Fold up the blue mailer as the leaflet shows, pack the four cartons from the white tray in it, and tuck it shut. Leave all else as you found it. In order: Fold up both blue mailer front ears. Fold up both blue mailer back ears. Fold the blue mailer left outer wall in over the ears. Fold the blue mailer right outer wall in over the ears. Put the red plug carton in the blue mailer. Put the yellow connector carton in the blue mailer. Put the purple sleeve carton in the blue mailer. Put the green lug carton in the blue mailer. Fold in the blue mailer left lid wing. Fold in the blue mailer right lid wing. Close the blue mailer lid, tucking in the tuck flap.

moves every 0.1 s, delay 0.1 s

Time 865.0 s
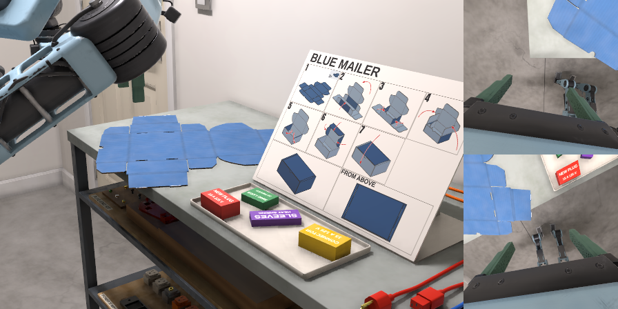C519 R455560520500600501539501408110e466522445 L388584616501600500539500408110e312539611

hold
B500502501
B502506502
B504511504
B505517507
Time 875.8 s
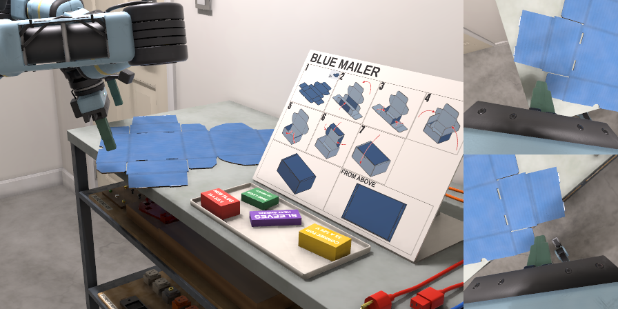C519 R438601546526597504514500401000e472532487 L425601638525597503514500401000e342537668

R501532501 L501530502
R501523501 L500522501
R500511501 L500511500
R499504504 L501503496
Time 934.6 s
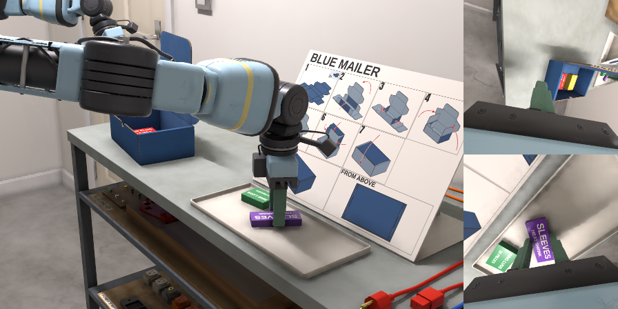C519 R523610491500600500508500400034e465536444 L430581642538585464540450423000e332534670

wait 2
R498480503
R494461509500499500500
R486456521500498500500
R477463533500496500500e502484505
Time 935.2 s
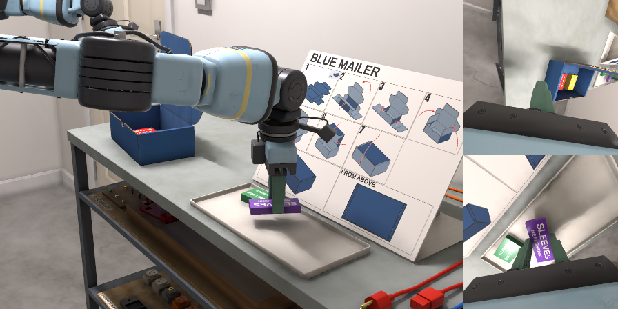C519 R521600494501600501509501400034e465532443 L430581642538585464540450423000e332534670

R468471542500495500500e503484508
R460479545500494501500
R453488545500493501500
R450493544500492501500
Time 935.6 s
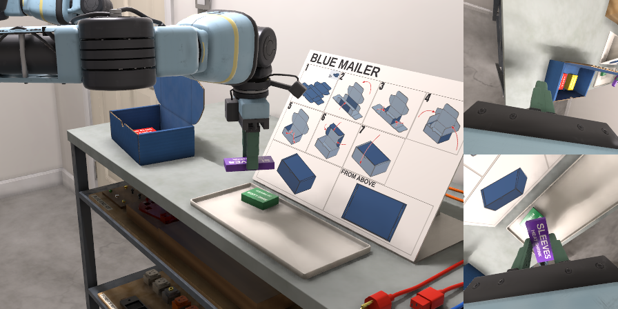C519 R506588512501600500517500402034e466527447 L430581642538585464540450423000e332534670

R448497543500492501500
R448499544500493501500e508493525
R451499546500493500500e509491533
R454498549500492500500e509492539
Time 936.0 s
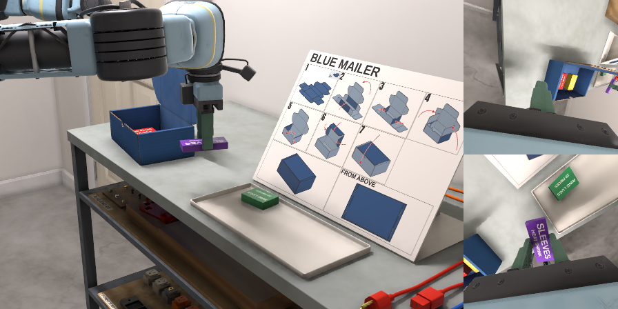C519 R484587531501600500528500404034e469524458 L430581642538585464540450423000e332534670

R459500553500492501500e509496549
R465500557501493501500e506496557
R469500560501493500500
R471498562501493500500
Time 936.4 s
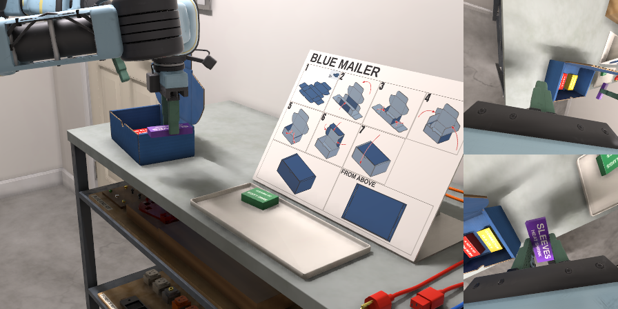C519 R467587555500600500539500408034e472522482 L430581642538586464540450423000e332534670

R474501562500495500500
R478501563500497500500
R480502563501498500500e482503561
R481505560e478504558
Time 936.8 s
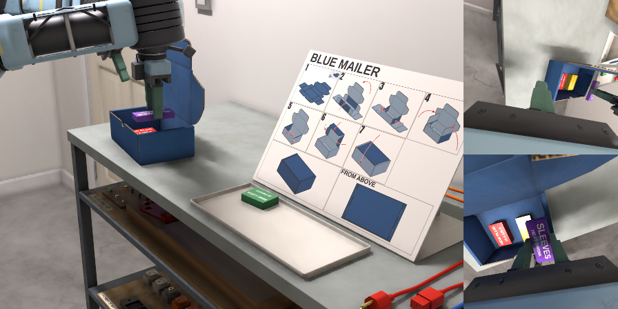C519 R456587582500600499545500411034e466523510 L430581642538586464540450423000e332534670

R482513550501499499500
R484522538
R490532522
R496536510
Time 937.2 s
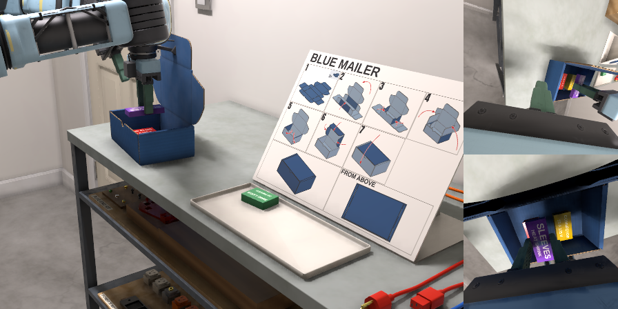C519 R448594602500600500546500411034e458529527 L430581642538585464540450423000e332534670

R499527503
R501512500500500500516
R501504499
hold
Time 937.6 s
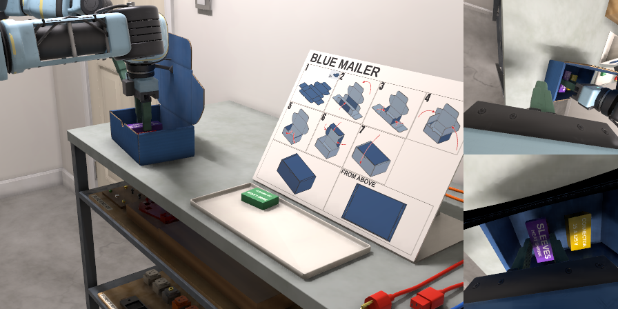C519 R447603603500600500546500411045e457534528 L430581642538585464540450423000e332534670

R500501500
hold
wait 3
R501476498
R503453494500502500506
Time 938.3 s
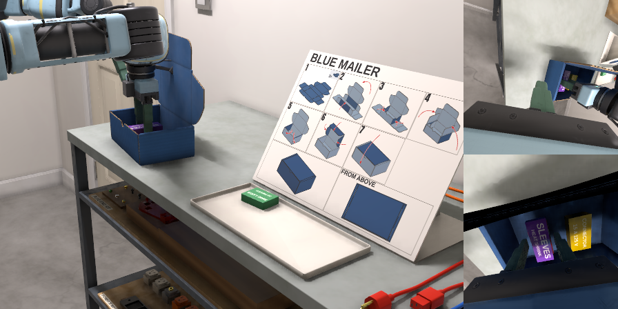C519 R447603603500600500546500411050e458532527 L430581642538585464540450423000e332534670

R507453482501511500500
R510470468500522500513
R516485454499531500500e520483456
R519494445499536500508e520485449
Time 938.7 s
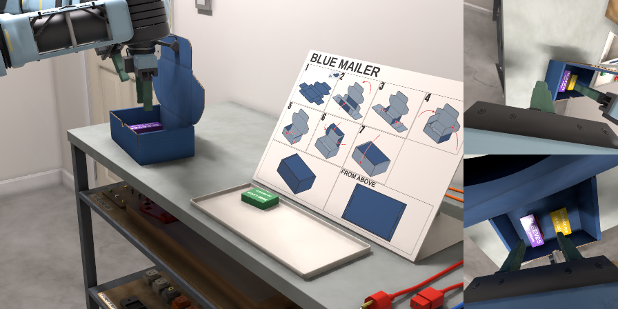C519 R451585593501600501525501403065e464522514 L430581642538585464540450423000e332534670

R521499442500538500500
R522500444500539500500
R525500451500539500500
R529501459499538501500
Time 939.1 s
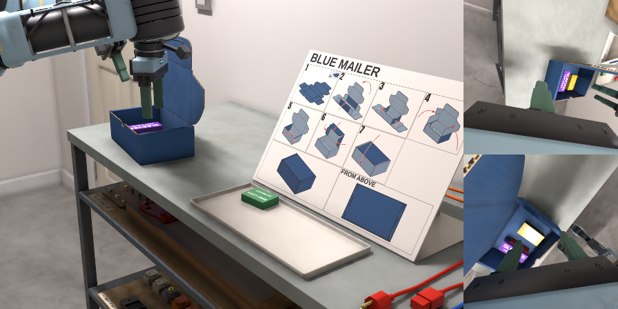C519 R460585569501600501469501405073e471519491 L430581642538585464540450423000e332534670

R533502467499538501500
R536503471499538500503e501499472
R538503473499538499500e500500476
R537502474500538499500e499500476
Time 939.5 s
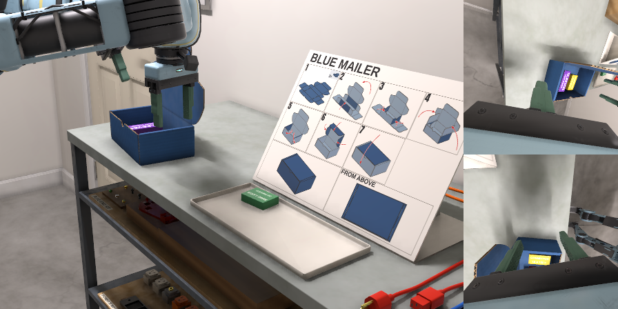C519 R475586555500600500422500438076e471519477 L430581642538585464540450423000e332534670

R537503473500538500500
R537504472500538500500
R537504470499538500500
R537505467499538500500
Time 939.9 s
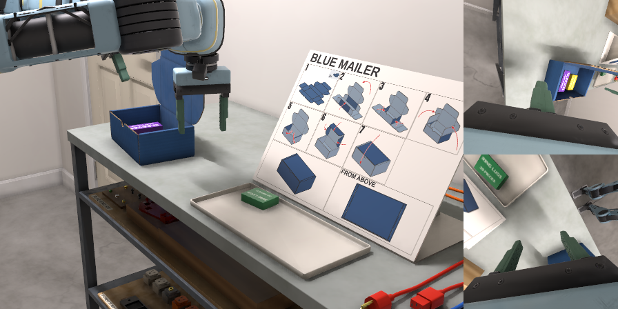C519 R491587543500600500400500491076e471521468 L430581642538585464540450423000e332534670

R537507460500538499500
R537508454500537499500e495504473
R538509452500537499500e495503477
R536509454500535499500
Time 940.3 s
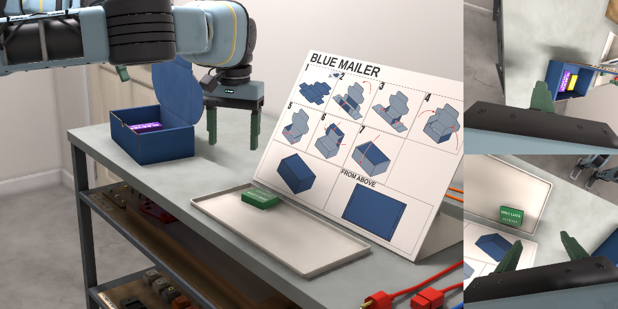C519 R507590525500600500411500546076e469523458 L430581642538585464540450423000e332534670

R526507466499525500500
R515504480499515500500
R506501493
hold
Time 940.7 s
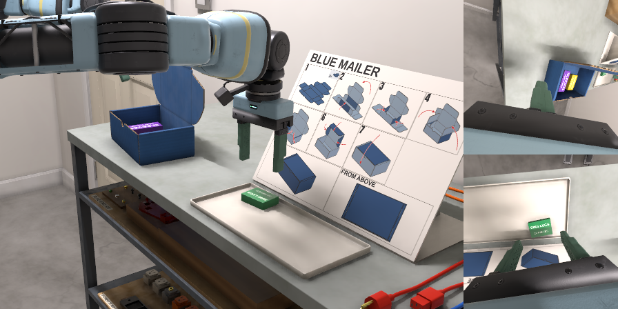C519 R517592512500600499432500573076e468525454 L430581642538585464540450423000e332534670

R500500500500500500500
hold
R500503500
R498516501500499500500
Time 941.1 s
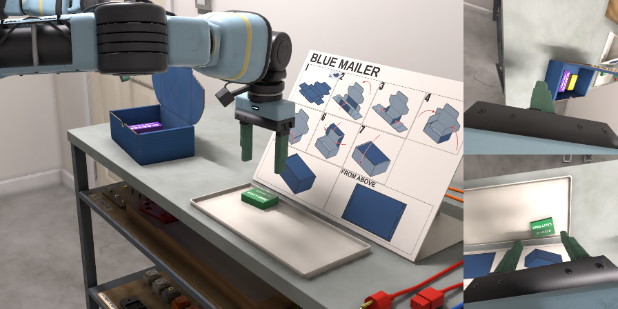C519 R517593512500600499432500573076e468525454 L430581642538585464540450423000e332534670

R496530501
R496536500500499500500
R498535500
R500524500
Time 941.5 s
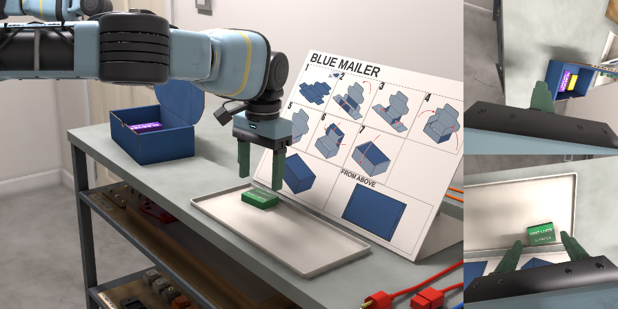C519 R516605512499600499431500572076e469531455 L430581642538585464540450423000e332534670

R500512500500500500475
R500504500
hold
R500501500
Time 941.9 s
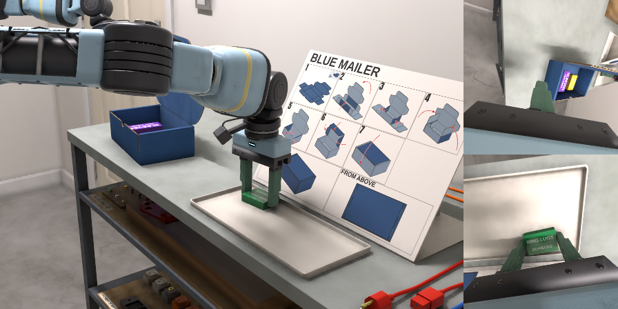C519 R516610512500600499431500572059e469532456 L430581642538585464540450423000e332534670

hold
hold
R498481502500497500504e499488498
R495461506500493500500
R488453515500483499500
